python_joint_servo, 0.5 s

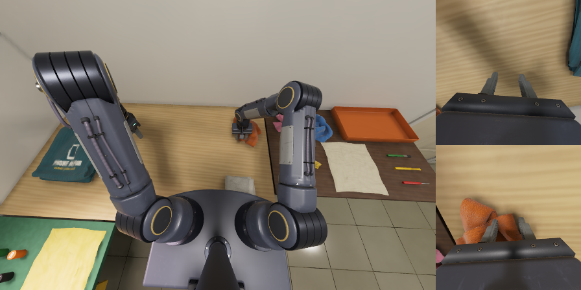R joints -8 66 0 82 -38 42 39, 534 -114 777, 0 -8 -100, 0 100 -8, 45. L joints -11 36 -55 97 17 49 -65, 421 429 941, 0 0 -100, 33 94 0, 46. Torso joints 549. Base. Head 3 60. Camera 39 5 1545, 49 2 -87, 5 -100 0
right.servo_j([-0.136, 1.159, -0.003, 1.423, -0.661, 0.730, 0.675])
right.gripper.move(0.045)
left.servo_j([-0.189, 0.622, -0.966, 1.701, 0.295, 0.851, -1.134])
left.gripper.move(0.046)
torso.move(0.549)
base.move(0.000, 0.000, 0.000)
head.move(0.051, 1.052)

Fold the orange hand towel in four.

right.servo_j([-0.127, 1.166, -0.001, 1.421, -0.659, 0.721, 0.670])
right.gripper.move(0.036)
left.servo_j([-0.190, 0.622, -0.967, 1.700, 0.294, 0.853, -1.133])
head.move(0.054, 1.052)
